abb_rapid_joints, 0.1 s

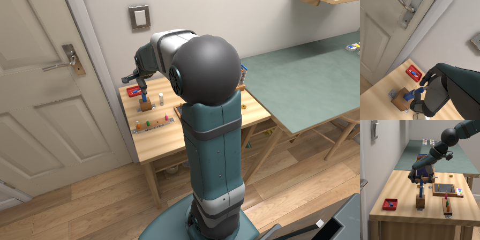R joints 7 13 107 23 0, 611 -48 927, 0 0 -100, 99 -11 0, 10, tips 18 29 107, 17 65 108, 6 43 73. Torso joints 474. Camera 7 132 1424, 56 -35 -75, -53 -85 0
MoveAbsJ [6.5,13.1,106.8,23.2,0.1], vmax, fine, tool0;
g_MoveTo 10.3;
Set_thumb [17.6,28.9,106.5];
Set_index [17.4,65.0,107.9];
Set_middle [6.3,43.4,73.2];
Set_torso [474.4];

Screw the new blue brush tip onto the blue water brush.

MoveAbsJ [6.4,12.7,107.2,23.2,0.2], vmax, fine, tool0;
g_MoveTo 10.1;
Set_thumb [17.6,29.1,106.5];
Set_index [17.1,64.6,107.8];
Set_middle [6.3,43.4,74.0];
